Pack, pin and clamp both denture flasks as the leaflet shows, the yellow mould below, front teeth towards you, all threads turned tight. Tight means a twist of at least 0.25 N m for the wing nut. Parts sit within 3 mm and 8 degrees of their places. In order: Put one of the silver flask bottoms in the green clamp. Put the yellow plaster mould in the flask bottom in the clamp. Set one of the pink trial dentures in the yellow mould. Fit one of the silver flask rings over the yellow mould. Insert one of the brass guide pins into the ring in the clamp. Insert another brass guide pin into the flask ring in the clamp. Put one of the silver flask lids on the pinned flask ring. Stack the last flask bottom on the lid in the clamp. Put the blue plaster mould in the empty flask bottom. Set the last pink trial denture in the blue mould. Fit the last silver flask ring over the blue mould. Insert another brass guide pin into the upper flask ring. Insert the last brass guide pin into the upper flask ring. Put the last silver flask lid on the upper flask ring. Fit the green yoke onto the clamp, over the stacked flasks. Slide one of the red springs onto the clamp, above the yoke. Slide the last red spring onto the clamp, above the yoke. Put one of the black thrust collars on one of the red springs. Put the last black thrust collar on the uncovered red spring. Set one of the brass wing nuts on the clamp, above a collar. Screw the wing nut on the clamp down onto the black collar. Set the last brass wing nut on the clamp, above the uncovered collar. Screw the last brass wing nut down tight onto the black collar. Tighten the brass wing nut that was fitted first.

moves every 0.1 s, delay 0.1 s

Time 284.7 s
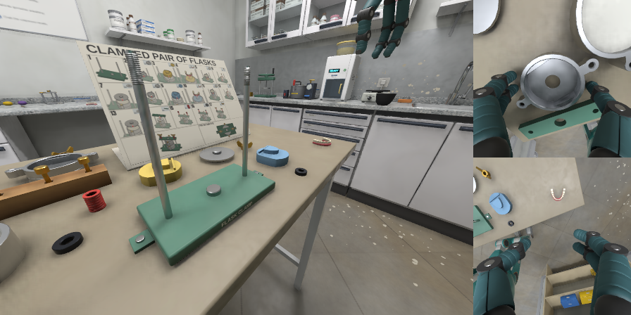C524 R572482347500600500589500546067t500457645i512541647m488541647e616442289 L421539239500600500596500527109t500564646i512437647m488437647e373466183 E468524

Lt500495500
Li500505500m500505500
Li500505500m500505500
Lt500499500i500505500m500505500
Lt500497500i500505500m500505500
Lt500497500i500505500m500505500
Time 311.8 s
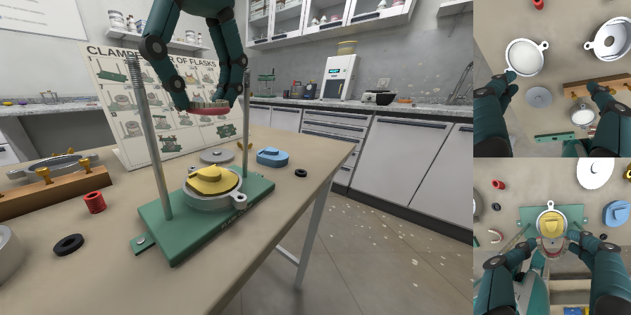C524 R487505300500600500569500572046t500468645i512530646m488532647e559450321 L380514289500600500585500552111t500565645i512437647m488437647e382457214 E468524

R499527501e497509502
R500531500
R500530500
R500524499
R500516500
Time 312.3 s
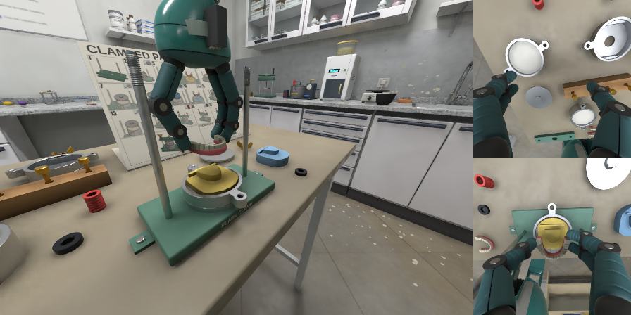C524 R486519300500600500568500573046t500468645i512530646m488532647e558456322 L380514289500600500585500552111t500565645i512437647m488437647e382456214 E468524

R500508500
hold
Ri500495499m500491498
hold
hold
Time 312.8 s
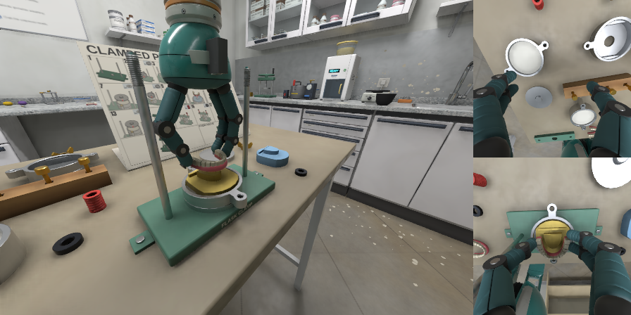C524 R486524300500600500568500573046t500468645i512530646m488532647e558458323 L380514289500600500585500552111t500565645i512437647m488437647e382456214 E468524

R500503500
R501507499500499500500
R501509499
R500507500
R500506500
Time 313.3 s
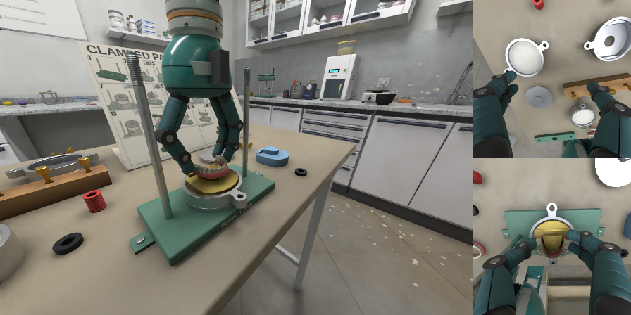C524 R487527299500600500568500574046t500468645i512530646m488532647e558459323 L380514289500600500585500552111t500565645i512437647m488437647e382456214 E468524

R500505500
R500504500
R500504500
hold
hold
